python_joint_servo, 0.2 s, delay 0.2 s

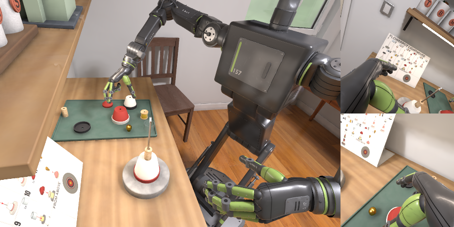R joints 9 100 -39 116 -104 14 -129, 407 -371 147, 8 44 -89, 98 -17 0, 96, tips 15 -9 124, 23 103 125, 6 103 125, -10 41 66, -21 39 60. L joints 67 79 -75 112 139 -22 17, 475 199 307, -1 -93 -38, -100 1 0, 96, tips 15 12 123, 21 -106 124, 4 -106 125, -13 -107 122, -28 -104 102. Torso joints 469. Base. Camera 756 286 625, -57 -57 -59, -76 64 12
right.servo_j([0.152, 1.737, -0.688, 2.032, -1.813, 0.245, -2.260])
right.gripper.move(0.096)
right.move_thumb(0.015, -0.009, 0.124)
right.move_index(0.023, 0.103, 0.125)
right.move_middle(0.006, 0.103, 0.125)
right.move_ring(-0.010, 0.041, 0.066)
right.move_little(-0.021, 0.039, 0.060)
left.servo_j([1.165, 1.377, -1.314, 1.952, 2.421, -0.377, 0.292])
left.gripper.move(0.096)
left.move_thumb(0.015, 0.012, 0.123)
left.move_index(0.021, -0.106, 0.124)
left.move_middle(0.004, -0.106, 0.125)
left.move_ring(-0.013, -0.107, 0.122)
left.move_little(-0.028, -0.104, 0.102)
torso.move(0.469)
base.move(0.000, 0.000, 0.000)

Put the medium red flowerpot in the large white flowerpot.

right.servo_j([0.277, 1.762, -0.900, 1.935, -1.236, 0.153, -2.851])
right.move_thumb(0.015, -0.008, 0.124)
right.move_middle(0.006, 0.104, 0.125)
right.move_ring(-0.010, 0.040, 0.065)
left.servo_j([1.163, 1.377, -1.315, 1.952, 2.423, -0.376, 0.289])
